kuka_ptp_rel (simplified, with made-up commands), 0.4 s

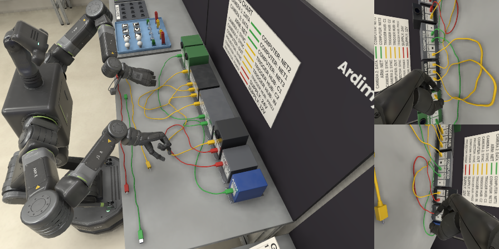R joints 137 72 -123 134 47 -66 20, 479 -321 984, 43 -56 -71, 79 61 0, 9, tips 16 30 124, 15 65 125, 6 43 74, -10 41 66, -21 39 59. L joints 129 29 -113 128 54 -82 52, 481 116 984, 42 56 -71, -80 61 1, 10, tips 15 -29 124, 15 -65 125, 6 -43 74, -10 -40 66, -21 -39 59. Torso joints 212. Base. Camera 443 -815 1777, 15 61 -78, 97 -23 0

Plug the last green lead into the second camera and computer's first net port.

R: PTP_REL {A1 2.83, A2 16.45, A3 0.99, A4 3.25, A5 -0.70, A6 -6.67, A7 -8.34}
L: PTP_REL {A1 2.27, A2 -5.05, A3 0.19, A4 4.58, A5 7.34, A6 -9.92, A7 13.68}
L: GRIP(10.3)
